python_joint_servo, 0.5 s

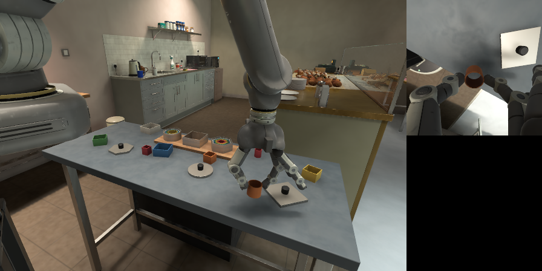R joints 45 44 15 110 -31 33 14, 493 -272 942, 1 0 -100, 81 -59 1, 35, tips 0 -30 176, 30 114 166, 0 28 178, -30 114 165. Torso joints 907. Base. Camera 77 -549 1271, 59 71 -38, 77 -64 0
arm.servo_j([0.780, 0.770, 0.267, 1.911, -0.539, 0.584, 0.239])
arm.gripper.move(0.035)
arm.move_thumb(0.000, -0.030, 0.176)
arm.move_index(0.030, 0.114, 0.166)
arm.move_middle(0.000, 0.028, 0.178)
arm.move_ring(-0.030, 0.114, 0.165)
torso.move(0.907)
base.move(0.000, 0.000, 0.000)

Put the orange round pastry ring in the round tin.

arm.servo_j([0.586, 0.644, 0.279, 2.025, -0.491, 0.600, 0.412])
arm.gripper.move(0.020)
arm.move_thumb(0.000, -0.028, 0.175)
arm.move_middle(0.000, 0.024, 0.177)
arm.move_ring(-0.030, 0.110, 0.168)
